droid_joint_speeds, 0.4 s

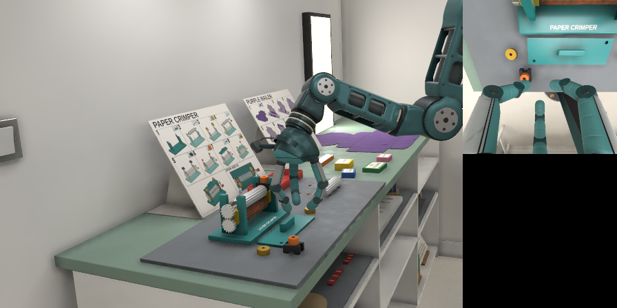R joints -7 10 105 17 -78 156, 483 82 965, 0 0 -100, -84 -55 0, 38, tips 0 -27 153, 24 14 152, -24 14 152. Torso joints 812. Base. Camera 560 1089 1277, 6 -98 -19, -100 -4 -7

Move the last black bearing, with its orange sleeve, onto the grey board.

[0.59, 0.20, -0.02, 0.32, -0.36, -0.43, 0.74, 0.000, 0.000, 0.000, 0.000, 0.000, 0.000, 0.000, 0.000, 0.000, 0.000, 0.000, 0.000, 0.000]
